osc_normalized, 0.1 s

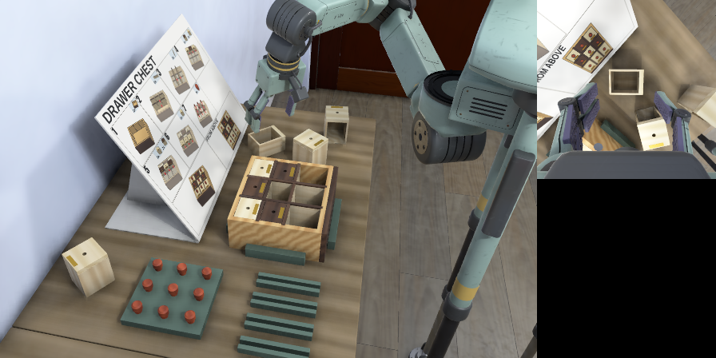R 585 51 104, 22 -12 -97, -52 -85 -1, 84. Base. Camera 171 885 720, 34 -68 -65, -89 -45 0

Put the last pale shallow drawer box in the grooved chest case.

[-0.004, -0.071, 0.035, 0.058, 0.102, 0.001, -0.40, 0.000, 0.000, 0.000]
